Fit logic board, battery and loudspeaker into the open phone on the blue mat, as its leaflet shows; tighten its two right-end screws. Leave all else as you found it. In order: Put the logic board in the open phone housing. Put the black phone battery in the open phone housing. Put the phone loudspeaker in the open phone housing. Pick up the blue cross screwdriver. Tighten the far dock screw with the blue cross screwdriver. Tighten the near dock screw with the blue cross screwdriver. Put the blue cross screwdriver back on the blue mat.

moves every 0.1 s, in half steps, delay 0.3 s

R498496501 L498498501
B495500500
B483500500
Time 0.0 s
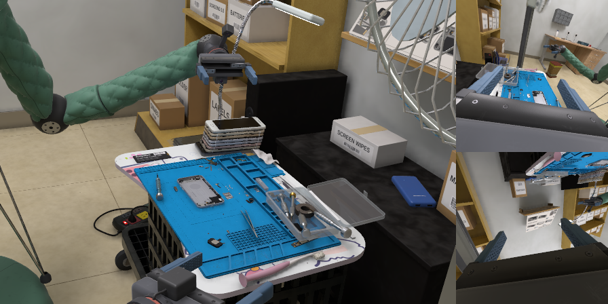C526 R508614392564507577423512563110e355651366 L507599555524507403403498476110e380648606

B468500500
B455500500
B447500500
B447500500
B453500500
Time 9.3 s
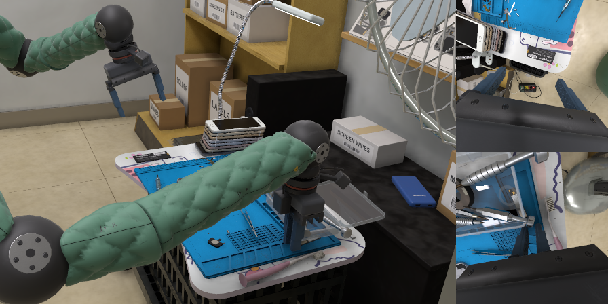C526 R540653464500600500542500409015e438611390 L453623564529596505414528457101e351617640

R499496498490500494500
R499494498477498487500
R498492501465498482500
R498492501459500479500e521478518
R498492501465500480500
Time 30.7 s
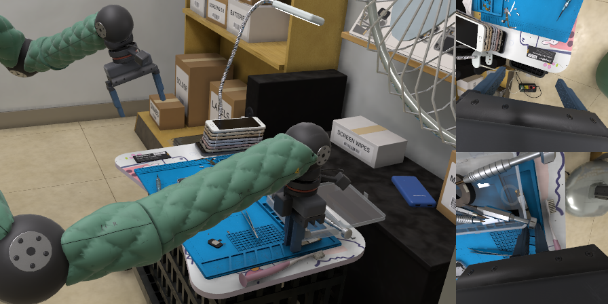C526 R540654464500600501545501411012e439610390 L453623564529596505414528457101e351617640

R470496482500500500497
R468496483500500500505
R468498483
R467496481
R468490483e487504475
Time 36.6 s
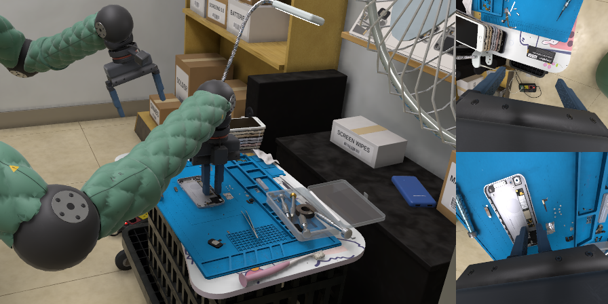C526 R499653511502600494592501539018e445604401 L453623564529596505414528457101e351617640

R496470468511518487500 L516552480497500524500
R496462446516530480500 L520562478495500528500
R493458429523540474500 L521562480495500528500e536522462
R490458410525552475500 L514552483497500520500e530514471
R488462397526558481500 L509534491499500512500
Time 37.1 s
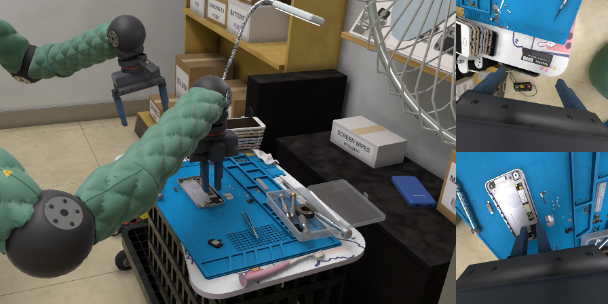C526 R499649508507600497594494533018e444605395 L456631561517599503412516456101e356621634

R484466390525562487500e435520396 L504520495498500505500
R483470389521562493500 L501510497
R484474395518558499500
R485476399515554503500
R487478416511544503500
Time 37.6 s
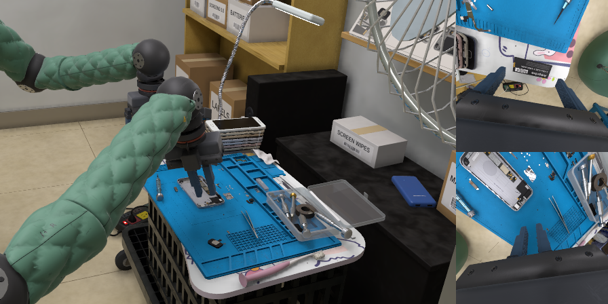C526 R496639484529595510595473482018e429610367 L459644558500600500410500456101e361625628

R489482438508532502500
R492488456505522502500
R495490473503514501500
R496494488500508500500
hold
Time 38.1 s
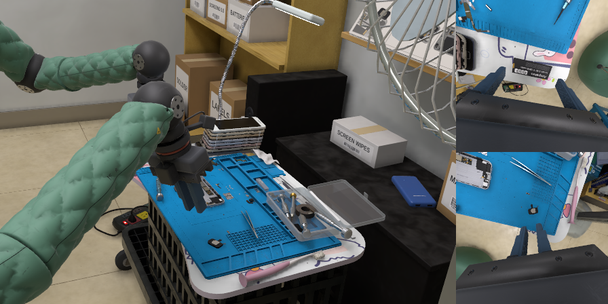C526 R492633460532594508577479440018e415612350 L459645558500600500410500456101e361625628

R499498498500500500500
hold
hold
hold
R499496503 L498498501
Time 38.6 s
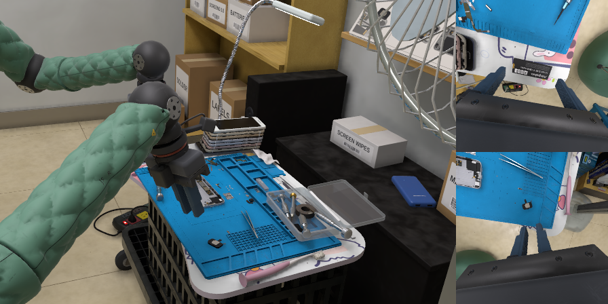C526 R492632457532594507573480434018e413612347 L459645558500600500410500456101e361625628

hold
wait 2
L498502501
L498510501
L498520501501500502500
L500528500
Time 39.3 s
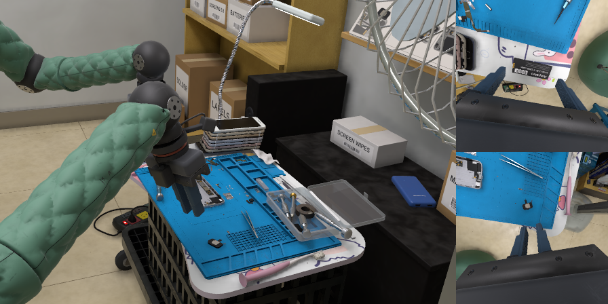C526 R492632457532594507573480434018e413612348 L459645558500600500410500456101e361625628

L500530500
L498528501
L498520501
L498512501
L500506500
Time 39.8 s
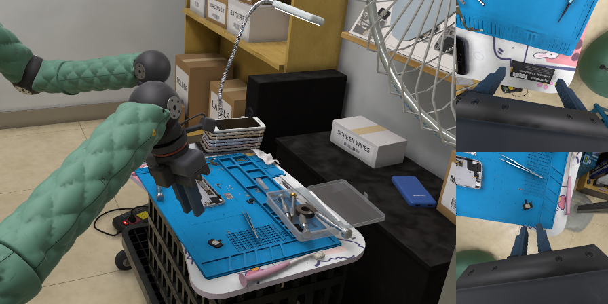C526 R492632457532594507573480434018e413612348 L459651558499600500410500456101e359626627

L499502498
L499500498
L500498500500502500495
hold
L498496501500500500495
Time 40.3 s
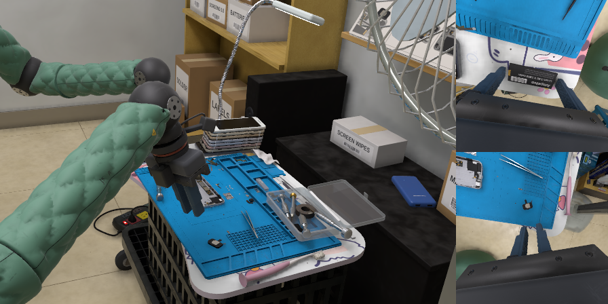C526 R492632457532594507573480434018e413612348 L459655558500600500410500456101e358627627

hold
L500498500500500500495
hold
L499498498500500500495
L497498499500500500504
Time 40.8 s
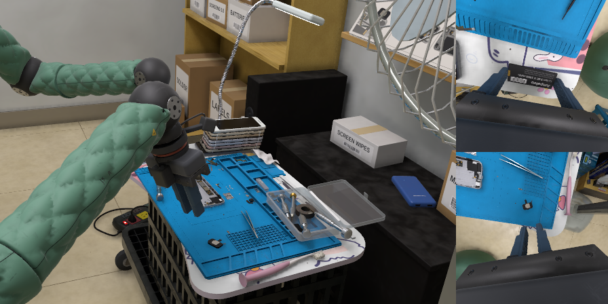C526 R492632457532594507573480434018e413612348 L459655558499600500410499457092e358627627

hold
hold
hold
L500492500
L500486500
L502476495501504497500
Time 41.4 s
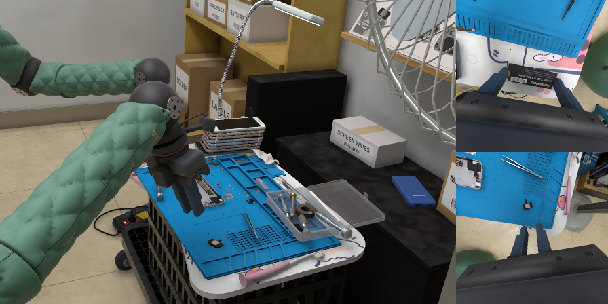C526 R492632457532594507573480434018e413612348 L459655558499600500410500457091e358627627

L508466489501512493500e518488504
L519460476501524488500e530482505
L529460462502538483500
L541462446504552478500
L550468437507564476500
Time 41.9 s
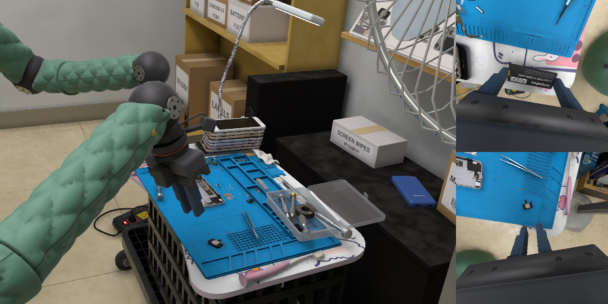C526 R492632457532594507573480434018e413612348 L461650557503600501407503462091e360626628

L552476431511570478500
L553484426513572482500e570476483
L551494425514572492500e577474475
L548502429513572502500e582476463
L544508433510568510500e583476456
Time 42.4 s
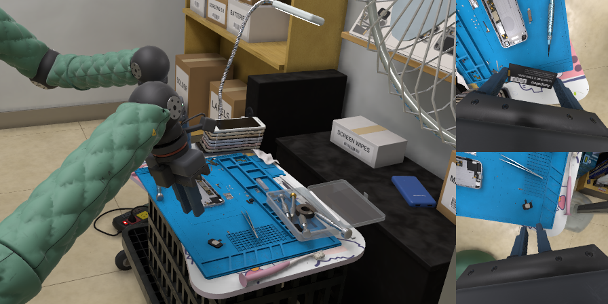C526 R492632457532594507573480434018e413612348 L473642541522598500404522517091e373621626

L540512435511566517500
L534514441510560522500
L529516448508552523500
L520514462504540520500
L512512475502526512500
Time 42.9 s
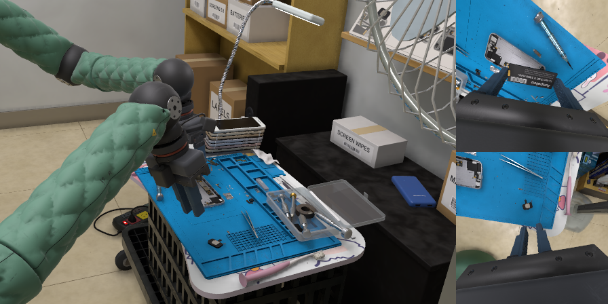C526 R492632457532594507573480434018e413612348 L485645522514599499433510574091e394614617

L505508488501514506500
L501504497
L500500500
hold
hold
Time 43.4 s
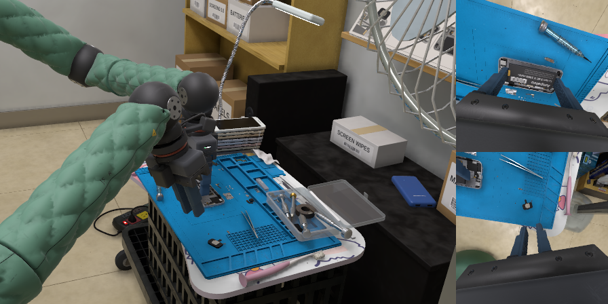C526 R492632457532594508573480434018e413612348 L490649514500600500455500589091e406610607

hold
L498500501
L496504502
L497508504498502501500
L497510504
L499508503
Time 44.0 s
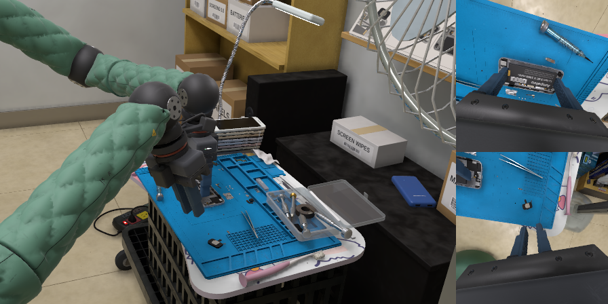C526 R492632457532594508573480434018e413612348 L490650514500600500455500589091e406610607

L498506501
L498504501
L498502501
hold
L500498500500500500510
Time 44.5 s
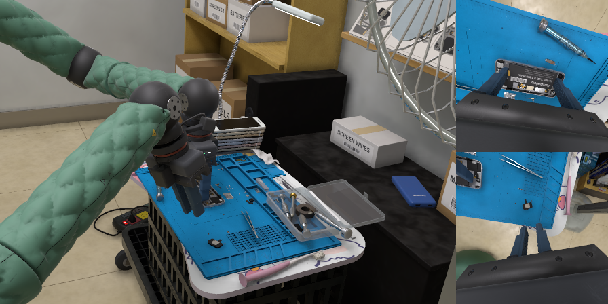C526 R492632457532594508573480434018e413612348 L490652514500600499456500590091e405611607

L500498500500500500504
hold
hold
hold
hold
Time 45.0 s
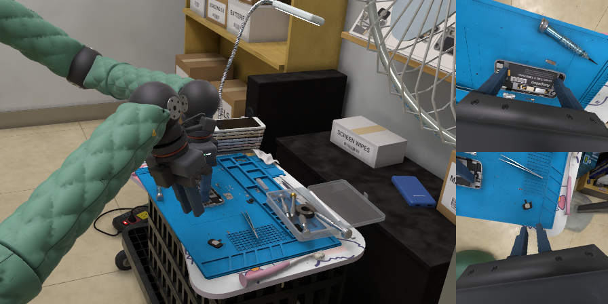C526 R492632457532594508573480434018e413612348 L490653514500600500456500590092e405612607

R506504506498500505503 L498492501
R513512511496500514510 L497486504499498498500
R522520520493498522500 L492480511499492494500
R529528525493498529507 L484474520499482489500
R533532528494498531500 L472464533498470483500e463502540
R529532525493498529500 L460460544495458478500
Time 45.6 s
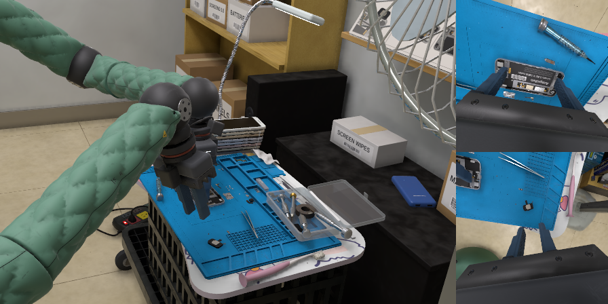C526 R494634458526596506574484435028e415612350 L489651515501600499455501589095e405611607

R519526519493498522500 L446460561492446477500
R511520512496500514500 L438460570489436476500
R506512506 L433462574488432482500
R501506502 L431466575486432487500e408514552
L434470572486436491500e415508545
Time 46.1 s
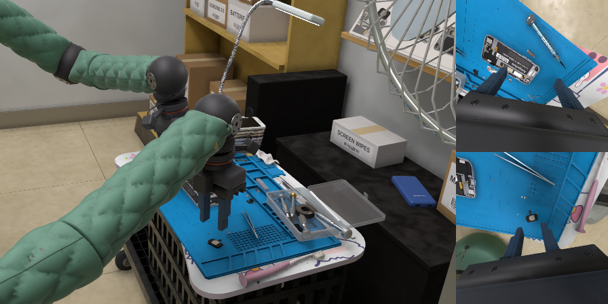C526 R501643464501600500577499437035e425613365 L480642527519598499427515566095e392613619

L437474565486440496500e425508538
L449478552489452497500
R499498498 L463482540492464498500
L476486527495476498500
L485490515497486499500
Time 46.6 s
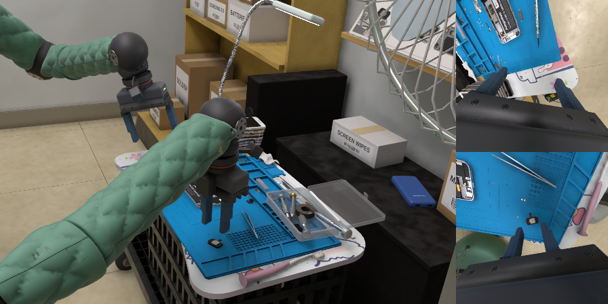C526 R502644465500600500577500436035e426613367 L462634546529596501405529511095e367616634

L492494506500494500500
hold
hold
L499498498500500500500
hold
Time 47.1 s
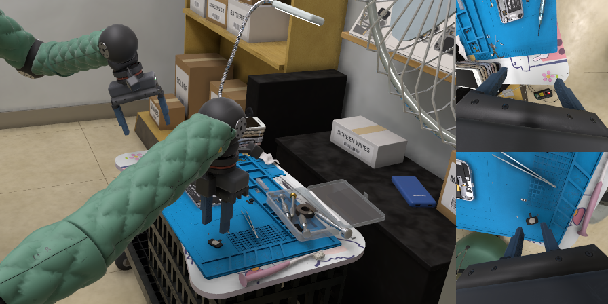C526 R502644465500600500577500436035e426613367 L458632551530595502405530494095e359617637

hold
R499498498
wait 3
R499502498
R499510498
R499520498500498500500
R499526498
R499526498
R497524499
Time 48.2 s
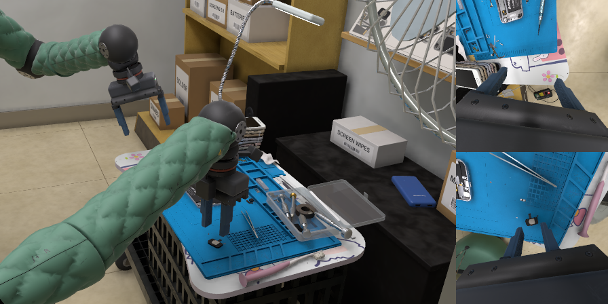C526 R502646465500600500577500437035e426614367 L458632551530595502405530494095e359617637

R497520499
R499514498
R500506500
R500502500
hold
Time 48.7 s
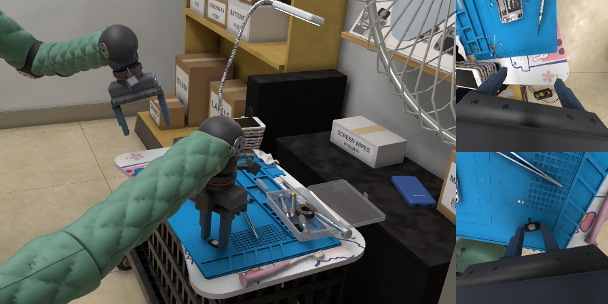C526 R502653464500600500578500437035e424616367 L458632551530595502405530494095e359617637

R499498498500500500496
hold
hold
hold
R497498499500500500496
hold
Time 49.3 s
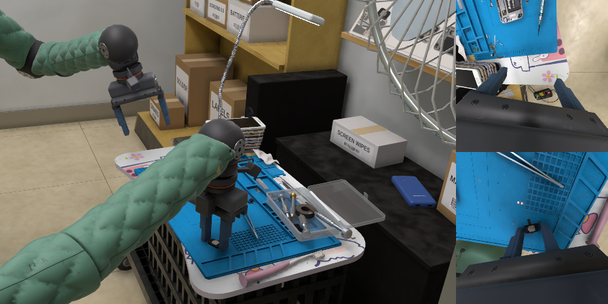C526 R502654464500600500578500437035e424616367 L458632551530595502405530494095e359617637

R500498500500500500496
R500496500
hold
hold
hold
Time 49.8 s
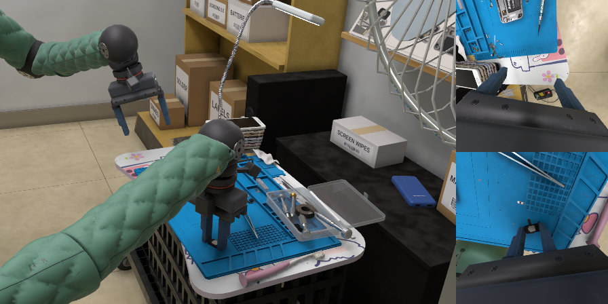C526 R502655464500600500578500437029e424616367 L458632551530595502405530494095e359617637

R499492498
R499486498
R499476503501494497500
R500470509501484497500
R500468516502468495500
R502470524502454492500 L499498498
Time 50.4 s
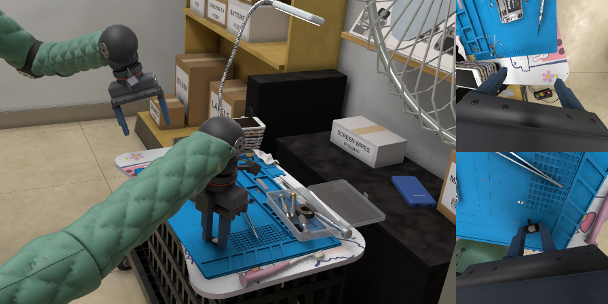C526 R502653464500600500578500437028e424616367 L458632551530595502405530494095e359617637

R504474532501438488500
R503480539500428487500
R505480543499422485500
R502482542496424484500
R502486542495422487500
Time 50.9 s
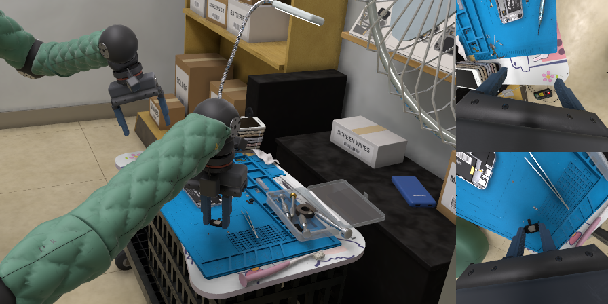C526 R503646471507600502597494475028e429610367 L458632551530595502405530494095e359617637

R500490543494422489500
R500494543491422491500
R500498543489420492500
R501500540488422495500
R499500541489422497500
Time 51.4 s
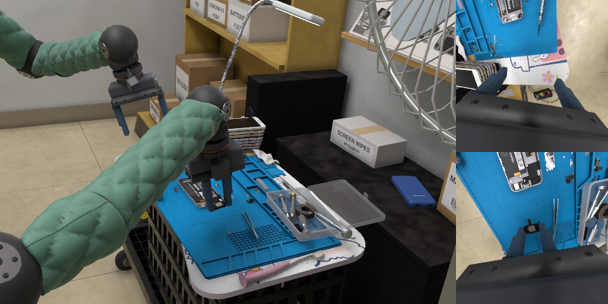C526 R504643483516599506587483546028e436602368 L458632551530595502405530494095e359617637

R499500541488422499500
R498502539488422502500
R497506540488422507500
R494506540487424509500
R496506534489428508500
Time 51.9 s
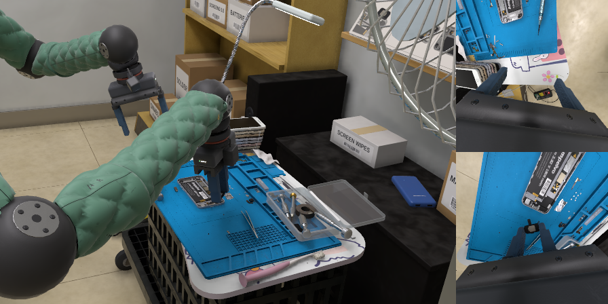C526 R504644493515599506539489591028e444594375 L458632551530595502405530494095e359617637

R496508531491434509500
R497510524494448510500
R498508517497464506500
R499506507499480503500
R497504504
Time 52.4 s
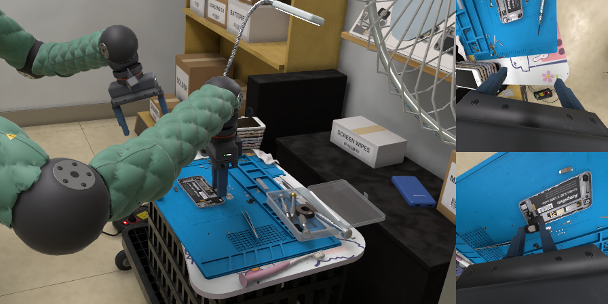C526 R503647504503600501467500595028e452587387 L458632551530595502405530494095e359617637

hold
R499498498500500500500
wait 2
R499500498
R498504501500502500500
R498508501
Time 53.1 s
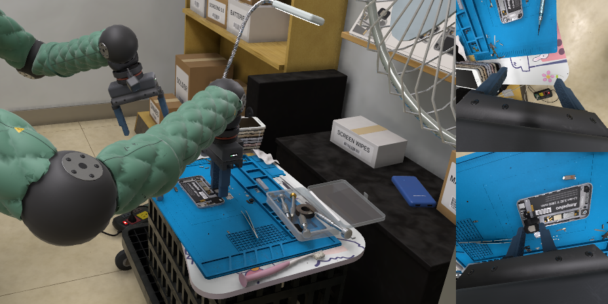C526 R503649506500600500455500590028e453586390 L458632551530595502405530494095e359617637

R499510498
R499510498
R499506498
R499504498
R499502498
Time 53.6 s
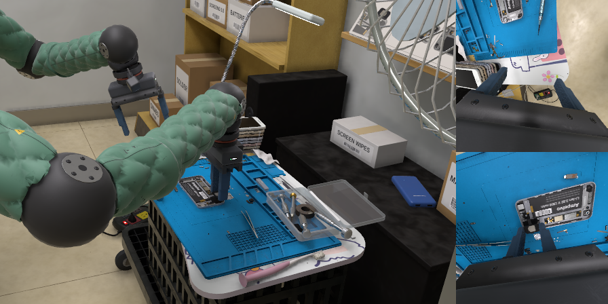C526 R504651506500600500456500590028e453587391 L458632551530595502405530494095e359617637

hold
R499496498500502500510
R499496498500500500506
R499496498500500500500
hold
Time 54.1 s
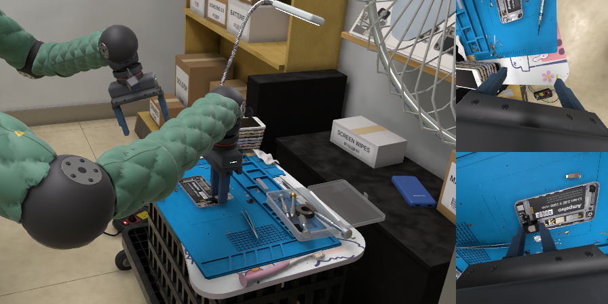C526 R503653506500600500456500590028e453588391 L458632551530595502405530494095e359617637

hold
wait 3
R497492499
R497488499502502499500
R494482494503512496500
R491476487503526494500 L498496496
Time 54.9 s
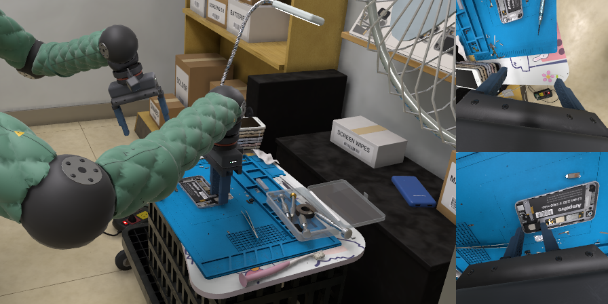C526 R504653506500600500457500590034e453588391 L458632551530595502405530494095e359617637

R487472480506542490500 L502500487499498503500
R481470474509556488500 L507504478499498507492
R475472466515572485500 L513510468498496510500
R470474461520584482500 L515512460498496513472
R468474458525588484500 L514514458498496513500
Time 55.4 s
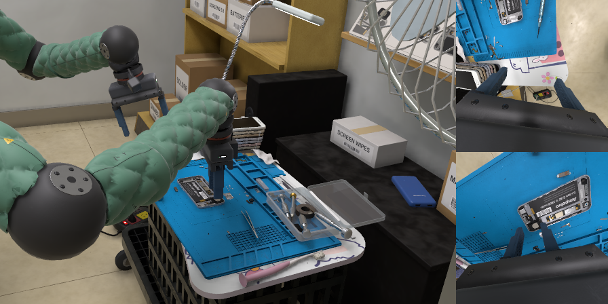C526 R501647503506600503480499598034e451588386 L458633549528596502404528493095e360618636

R468474458528590489500 L514512458499496512475e541516458
R468476458528590494500 L512510464498496510500e536512462
R466476454529590498500 L511508469498496510479
R464476454530590505500 L513510468498496510500
R464476454530592509500 L513512461498496513494
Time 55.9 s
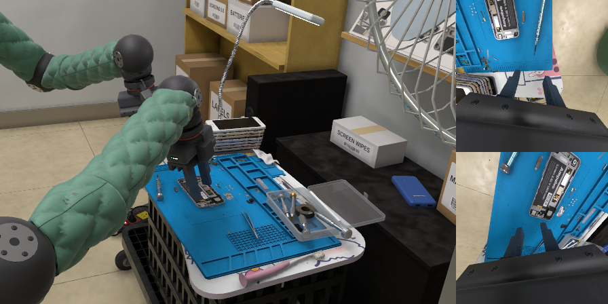C526 R493640493525596511554476581034e439598370 L462637539517598501402517490042e370623626

R462478455526592511500 L513516461499496514500
R461478453525592514500 L511518462500496516500e544498467
R462476455525590514500 L509518470499496512500e539486488
R461476453527592513500 L507514483499498507500e528486497
R462476455525592512500 L502510492500500504500e512496496
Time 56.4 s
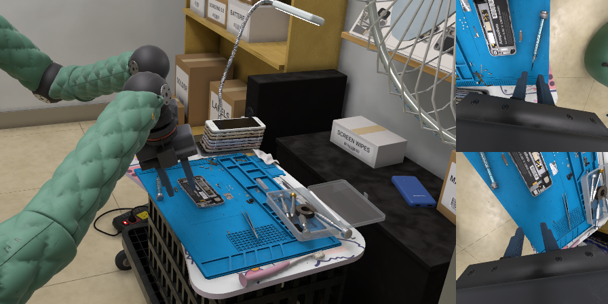C526 R484634480530595512595469505034e424611360 L466641530506600500401505486019e378627615

R462476455525592512500 L501504497e504498495
R462476455525590512500 Le501500497
R464480458524584510500e468516483
R469482464518572508500e499472455
R475484470514558506500e513452448
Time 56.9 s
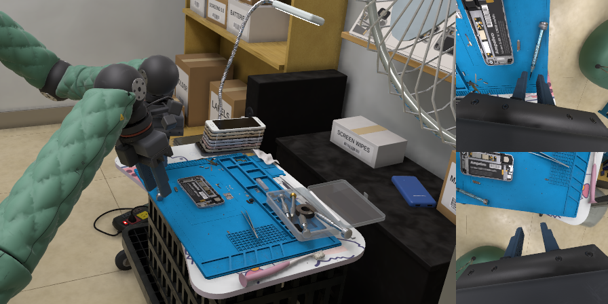C526 R473628468529595510565488425034e408624358 L467644526500600500401500484019e384624613

R482488483512540505500e505470468 L498498501
R489492488506526503500
R493494495504512503500
R497496499
R500496500500500500500
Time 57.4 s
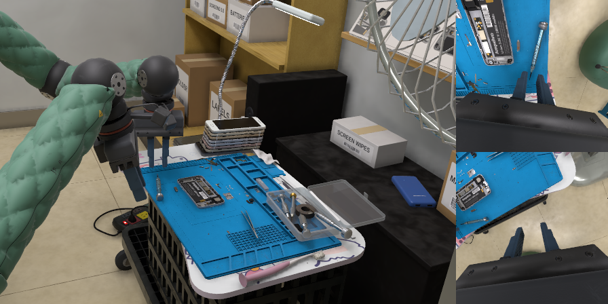C526 R467625460529595509516504401034e405621349 L467644526500600500401500484019e384624613

hold
R498498501
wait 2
R497498504
L499496503
hold
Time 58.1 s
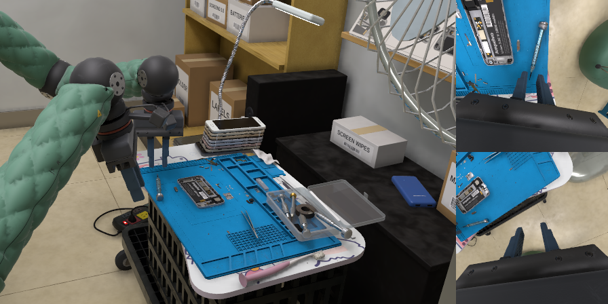C526 R466624459528596508513505401034e404621349 L467644526500600500401500484019e384624613

L498498501
hold
L498500501
L498506501
L499516498500498500500
L499524498
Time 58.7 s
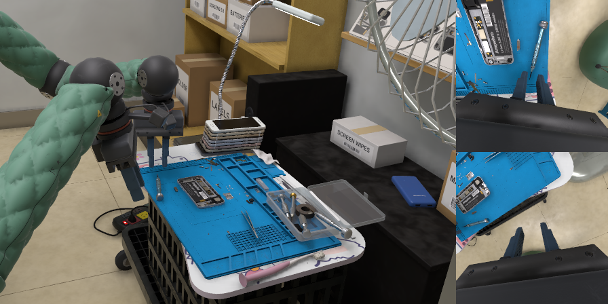C526 R466625460528596508513505401034e404621350 L467645527500600500401500484019e384624614

L498528501499498498500
L498526501
L499520498
L499516498
L498512501
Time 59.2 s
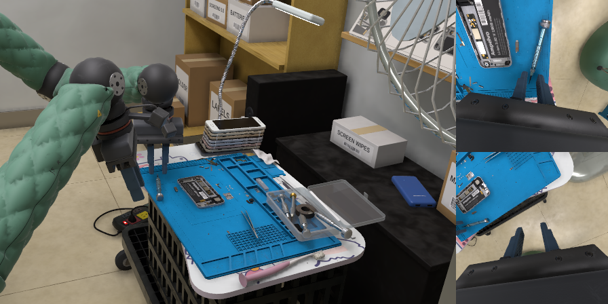C526 R466625460528596508513505401034e404621350 L467650527500600500401500483019e381626613

L498506501
hold
hold
L500498500500500500481
hold
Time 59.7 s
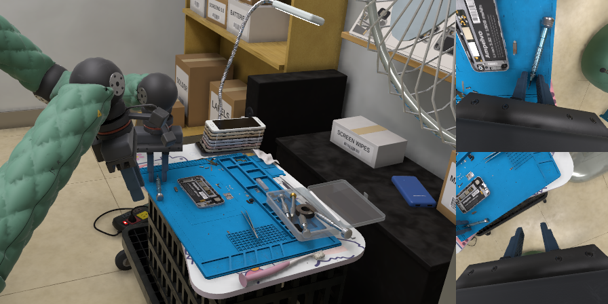C526 R466625460528596508513505401034e404621350 L467654526500600500401500483019e380627613

hold
hold
hold
hold
L498492501
R499496503 L498486501
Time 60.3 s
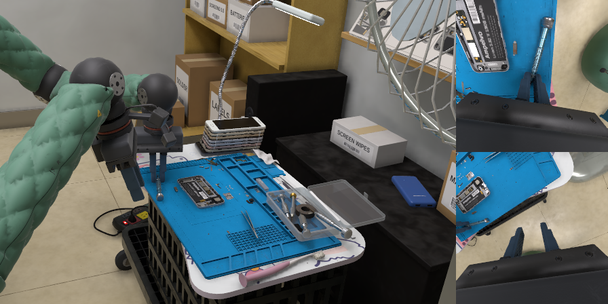C526 R466625460528596508513505401034e404621350 L467655526500600500401500483008e380627613

R501490511507500501500 L498478501
R502482524515500503497 L499470498497500499500e513492502
R505470547529498507500 L503458494491500496500
R507456569541498512495 L508450489479500491500
R510444586551498516500 L515444481465502485500
R512438594557496517500 L519442472451504481500
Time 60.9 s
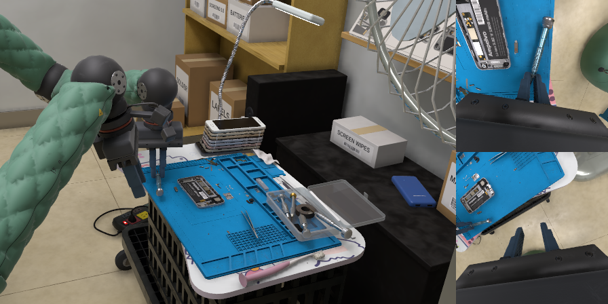C526 R467623462527595514513511401033e404623351 L467651526501600499401501483008e381626613

R512450589551496516500 L524444464441504484500
R510466583543498513500 L524448460434506488500
R508492570529498507500 L521460464441506495500e467532477
R508516557517500502497 L515472469451506501500
R505532547507500501500 L509482479465506503500
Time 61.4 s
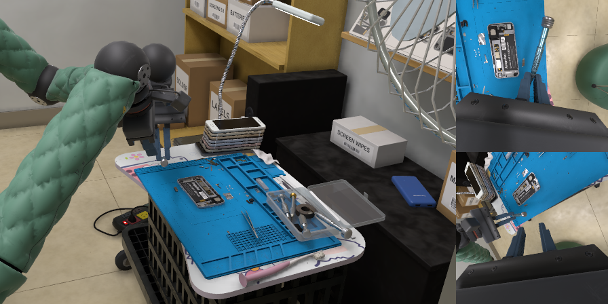C526 R470610484514583555511554416028e404633367 L471637520512593464402507484008e374630614

R505540543 L504490486477504503500
R505540538 L503492494
R503538535
R503528528 L499498498500500500500
R501522520 L497498499
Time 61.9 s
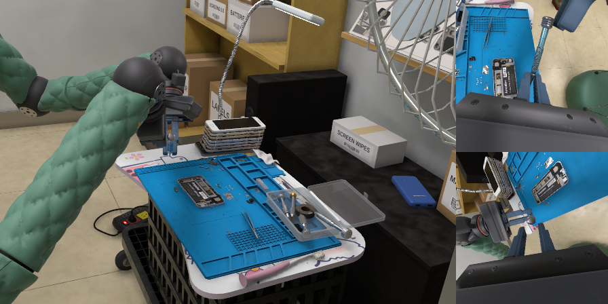C526 R472615500510574567509566425025e401639378 L475630513509571431401500487008e368636609

R501512511
R500504504
R499500503
hold
hold
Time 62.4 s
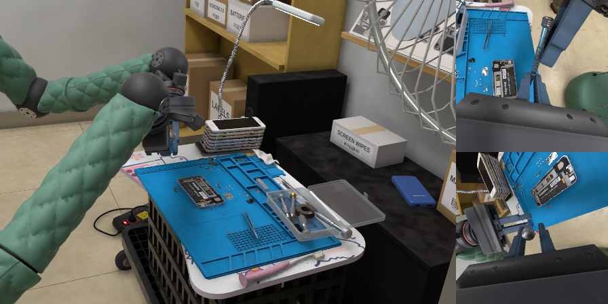C526 R473622506510574566509566425025e400642383 L475630513509570430401500487008e368637609

hold
hold
hold
R498496496 L498498496
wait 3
R501502502
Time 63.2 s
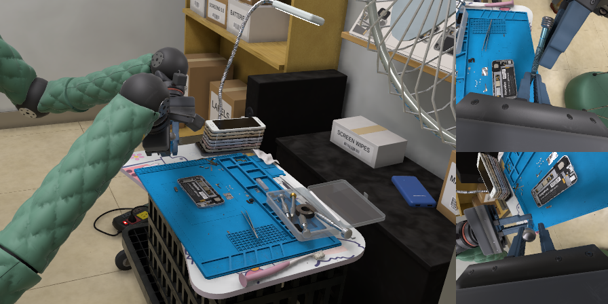C526 R473623507510574566509566425025e400642383 L475630513509570430401500487008e368637608

R501506506501500502500
R501510511
R501510511
R500508509
R499506507
hold
